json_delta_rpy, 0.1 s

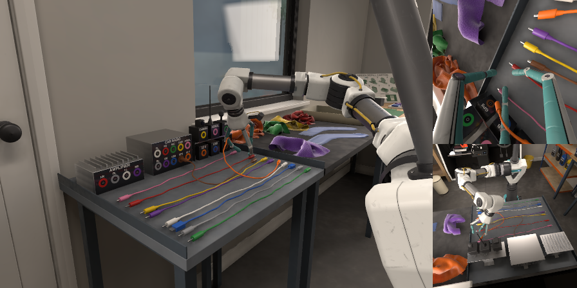R 746 -401 31, 16 -55 -82, 6 84 -55, 43, tips 0 -29 200, 24 13 199, -25 15 199. Base. Camera 88 522 357, 64 -72 -26, -75 -66 0

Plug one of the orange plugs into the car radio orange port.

{"arm": {"grip": 0.26}}
